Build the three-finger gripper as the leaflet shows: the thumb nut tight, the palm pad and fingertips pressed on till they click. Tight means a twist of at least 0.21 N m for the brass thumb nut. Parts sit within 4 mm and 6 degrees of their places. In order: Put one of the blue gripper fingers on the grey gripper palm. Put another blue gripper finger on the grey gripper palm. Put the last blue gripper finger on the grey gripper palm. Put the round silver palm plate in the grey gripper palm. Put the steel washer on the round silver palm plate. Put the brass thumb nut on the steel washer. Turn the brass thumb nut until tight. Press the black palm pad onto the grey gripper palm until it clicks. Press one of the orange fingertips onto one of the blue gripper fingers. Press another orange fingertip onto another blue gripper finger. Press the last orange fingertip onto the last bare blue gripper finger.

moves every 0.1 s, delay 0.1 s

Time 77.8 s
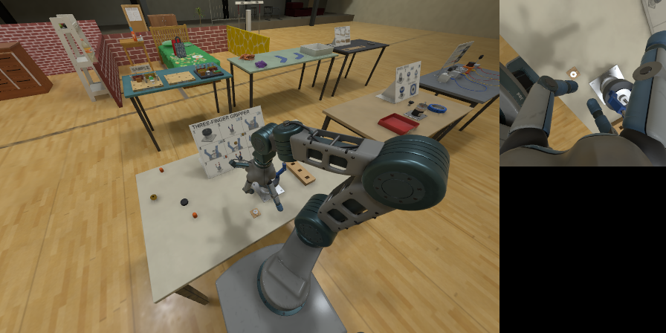C546 R505636348495600507576500565030t500475658i624500638m500525657r376500638e559545299 E476547

R498557492493501495500
R500549497496501497500
R501536499e478502519
R501521500
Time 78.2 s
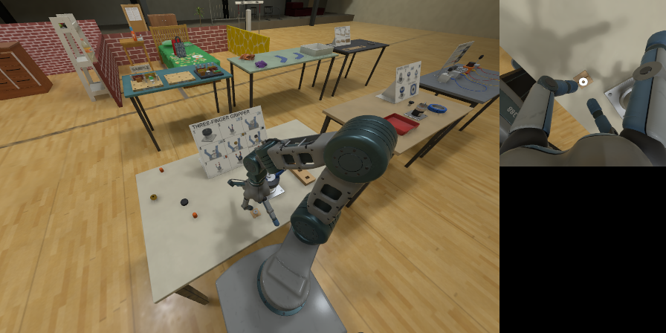C546 R505657345500600500577500564030t500475658i624500638m500525657r376500638e546544310 E476547

R501509500
hold
hold
hold
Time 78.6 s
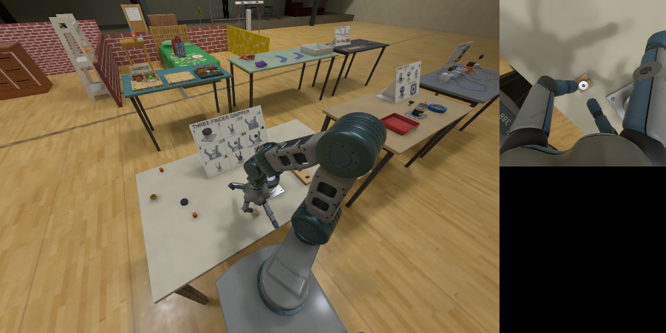C546 R505659345500600500577500564030t500475658i624500638m500525657r376500638e545544311 E476547

R500508501
R501517502500499500500
R501522502
R500520501e488506512
